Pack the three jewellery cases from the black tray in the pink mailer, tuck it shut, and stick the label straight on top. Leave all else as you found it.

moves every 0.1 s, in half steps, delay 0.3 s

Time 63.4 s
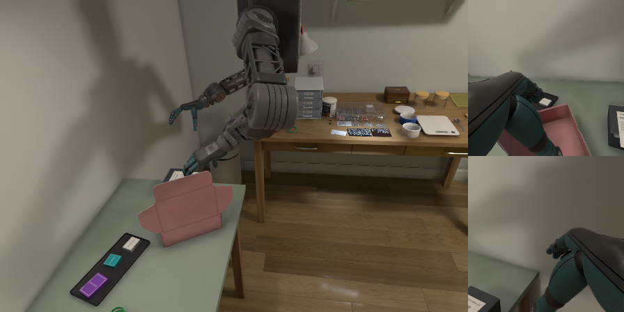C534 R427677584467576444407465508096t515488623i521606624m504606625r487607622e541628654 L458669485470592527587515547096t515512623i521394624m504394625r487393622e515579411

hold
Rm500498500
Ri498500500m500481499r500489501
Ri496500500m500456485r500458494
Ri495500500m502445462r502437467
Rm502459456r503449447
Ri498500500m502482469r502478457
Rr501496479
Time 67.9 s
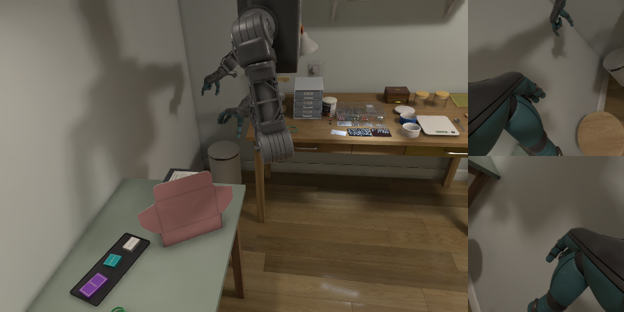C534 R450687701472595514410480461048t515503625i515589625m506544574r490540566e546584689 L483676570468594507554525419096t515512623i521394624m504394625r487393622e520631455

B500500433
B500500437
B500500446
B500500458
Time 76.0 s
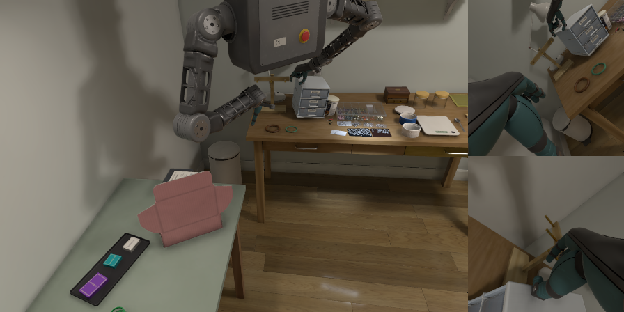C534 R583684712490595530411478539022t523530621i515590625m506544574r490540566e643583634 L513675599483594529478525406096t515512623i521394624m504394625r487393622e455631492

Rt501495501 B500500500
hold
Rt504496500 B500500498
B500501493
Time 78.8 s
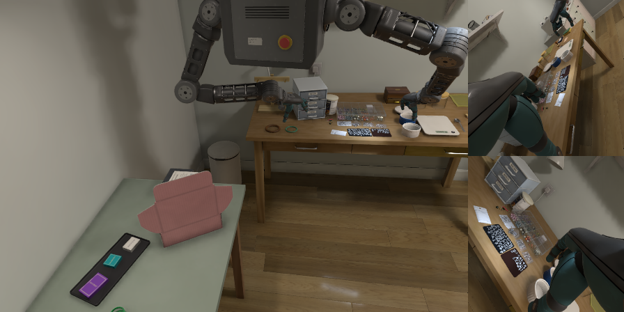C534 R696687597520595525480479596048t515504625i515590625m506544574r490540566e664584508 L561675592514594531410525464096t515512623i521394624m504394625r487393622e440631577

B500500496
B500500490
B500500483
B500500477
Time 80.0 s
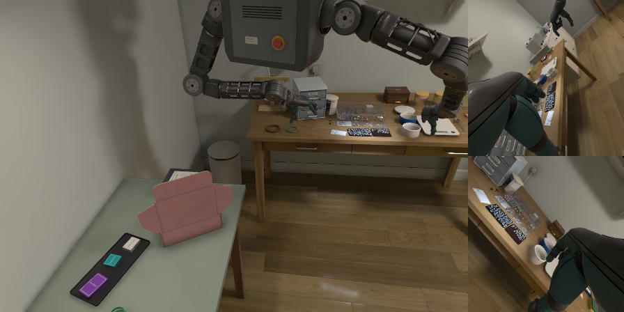C534 R702687565524595520499479598048t515504625i515590625m506544574r490540566e653584481 L568675585519594527405525482096t515512623i521394624m504394625r487393622e448631595

B500500433
B500500430
B500500427
B500500424
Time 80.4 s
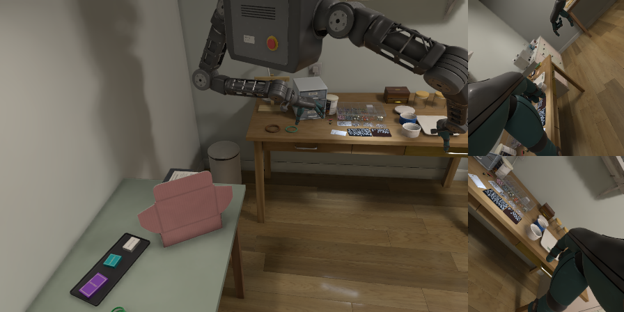C534 R701687530528595515519479596048t515504625i515590625m506544574r490540566e639584461 L575675577524594523403525501096t515512623i521394624m504394625r487393622e457631609

B500500421
B500500419
B500500417
B500500416
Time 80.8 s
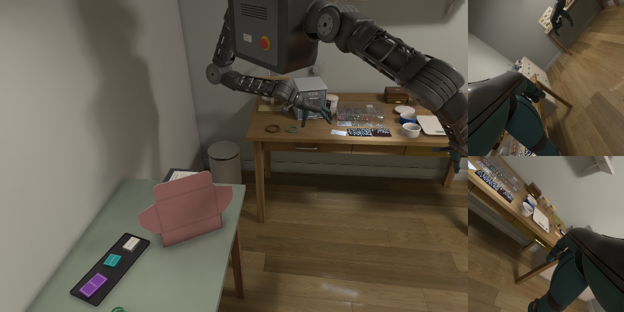C534 R693687492531595508540479589048t515504625i515590625m506544574r490540566e617584439 L580675566529594517406525523096t515512623i521394624m504394625r487393622e472631624

B500500415
B500500415
B500500415
B500500415
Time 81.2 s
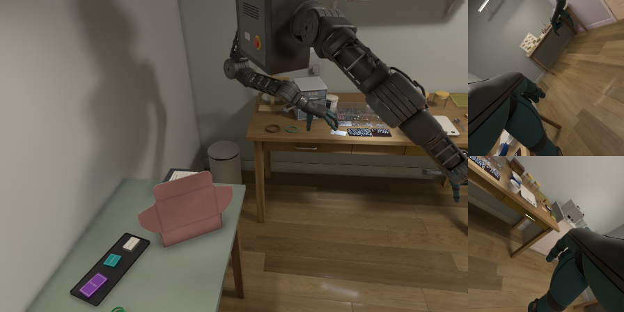C534 R673687453532595500561479577048t515504625i515590625m506544574r490540566e587584421 L582675553532594509415525546096t515512623i521394624m504394625r487393622e493631636

B500500416
B500500417
B500500418
B500500420
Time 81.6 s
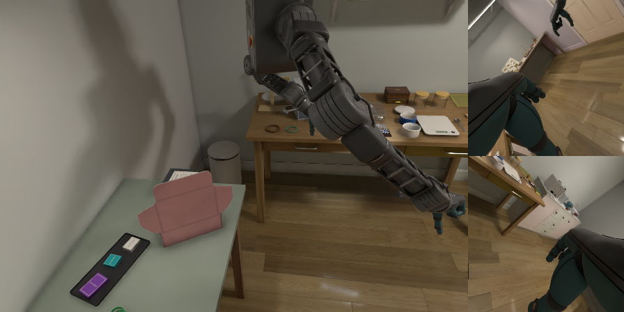C534 R648687424531595493577479561048t515504625i515590625m506544574r490540566e552584411 L582675542534594502427525564096t515512623i521394624m504394625r487393622e516631643

B500500423
B500500426
B500500429
B500500432
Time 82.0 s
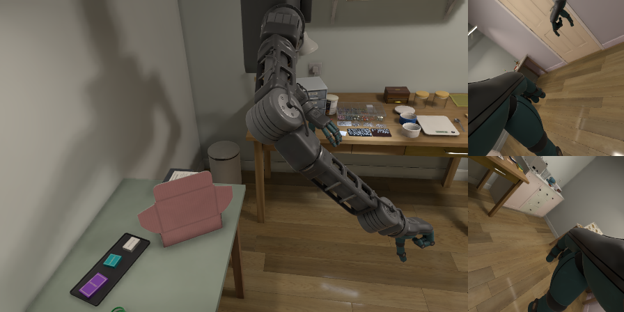C534 R608687396528595485590479537048t515504625i515590625m506544574r490540566e517584410 L578675528533594492448525582096t515512623i521394624m504394625r487393622e540631644

B500500436
B500500441
B500500445
B500500449
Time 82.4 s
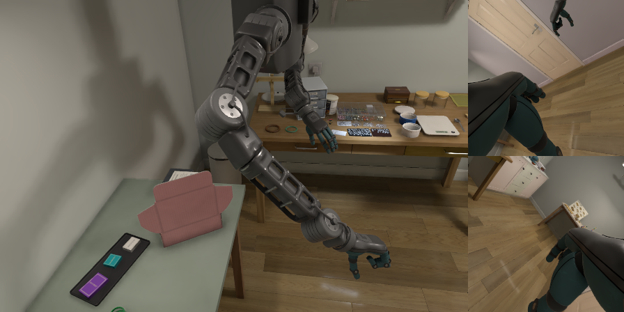C534 R574687383524595479596479517048t515504625i515590625m506544574r490540566e487584417 L572675518530594486466525591096t515512623i521394624m504394625r487393622e560631640

B500500454
B500500459
B500500465
B500500470
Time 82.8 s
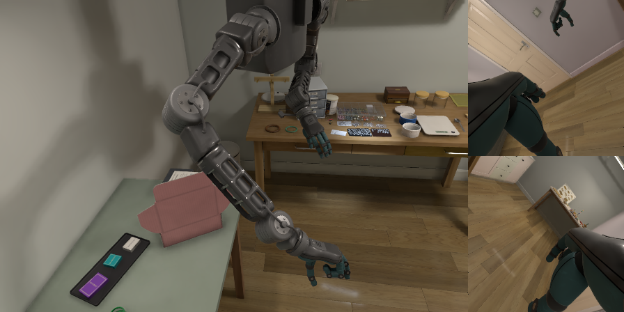C534 R546687378520595476598479501048t515504625i515590625m506544574r490540566e465584426 L566675512528594481482525595096t515512623i521394624m504394625r487393622e575631633

B500500476
B500500482
B500500488
B500500493
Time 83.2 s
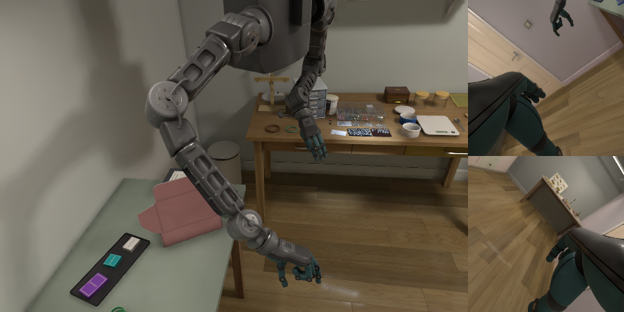C534 R529687378518595474597479491048t515504625i515590625m506544574r490540566e451584434 L562675508525594478491525597096t515512623i521394624m504394625r487393622e584631628

B498499494
B494496487
B487492473
B480487458
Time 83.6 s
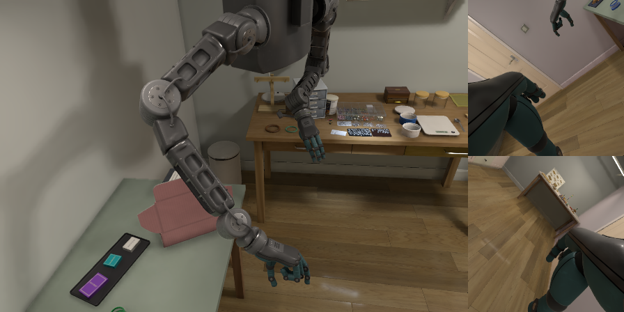C534 R523687378517595473597479488048t515504625i515590625m506544574r490540566e447584438 L561675507525594477495525597096t515512623i521394624m504394625r487393622e587631626

B475482445
B471479436
R499500502 B469475430
B469472428
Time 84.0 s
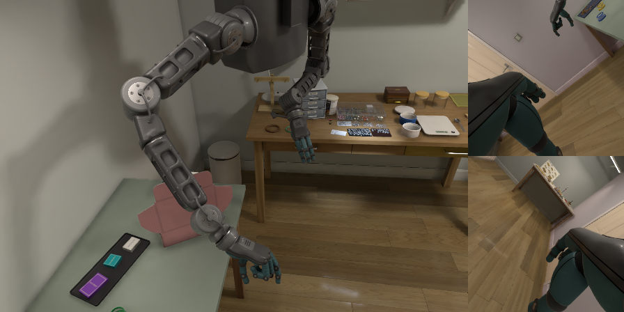C534 R499687381514595472596480479048t515504625i515590625m506544574r490540566e433584445 L549675506522594475504525597096t515512623i521394624m504394625r487393622e587631622

B471471428
B474471432
B478473438
B483477448
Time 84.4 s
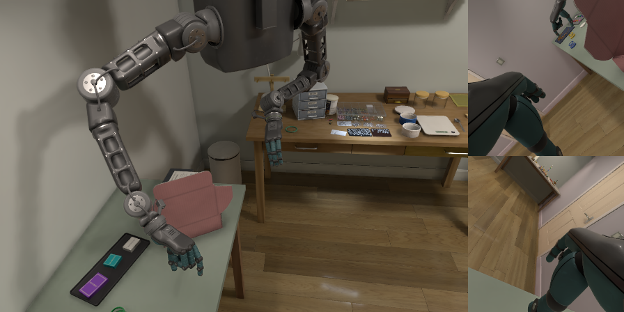C534 R446687393508595469589480459048t515504625i515590625m506544574r490540566e396584469 L522675504516594471524525594096t515512623i521394624m504394625r487393622e584631611

B488482460
B493488475
B497494489
hold
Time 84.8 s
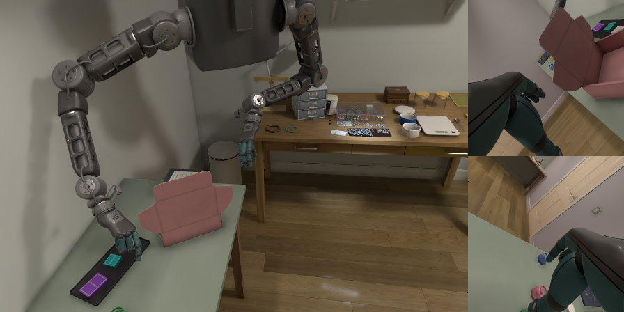C534 R408687407503595469581479445048t515504625i515590625m506544574r490540566e367584495 L501675505512594469539525589096t515512623i521394624m504394625r487393622e578631598

hold
hold
hold
hold
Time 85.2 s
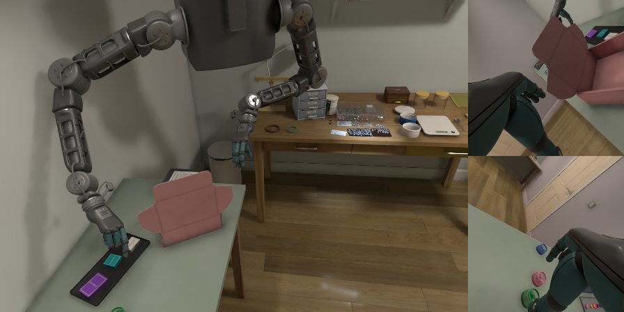C534 R397687412501595468578479441048t515504625i515590625m506544574r490540566e361584501 L495675505510594468543525587096t515512623i521394624m504394625r487393622e576631595

hold
R500504500 L500504500
R500514500e500514500 L500514500e500514500
R500530500e500530500 L500530500e500532500
R500544500e500544500 L500544500e500542500
R500552500e504552501 L500552500e500542500
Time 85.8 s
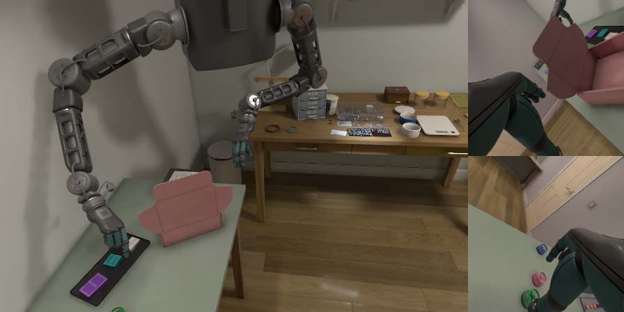C534 R398687412501595468579479442048t515504625i515590625m506544574r490540566e361585501 L495675505510594468543525587096t515512623i521394624m504394625r487393622e576631595

R500550500e502548501 L500548500e500540500
R500540500e500540500 L500540500e500540500
R501536498e498538499 L500538500e500540500
R500534500e498534499 L500534500e500540500
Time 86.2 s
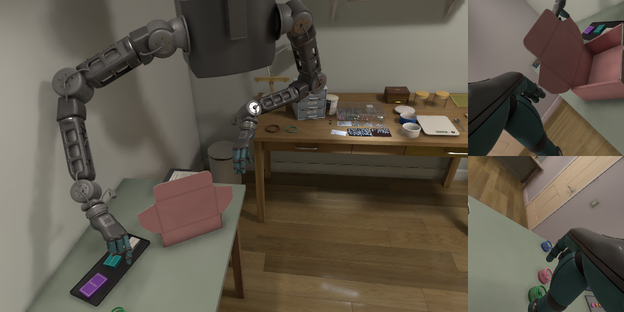C534 R398697412501595468578479442048t515504625i515590625m506544574r490540566e361594501 L495685505510594468543525587096t515512623i521394624m504394625r487393622e576639595

R500524500e496524499 L500524500e500536500
hold
L500500500
hold
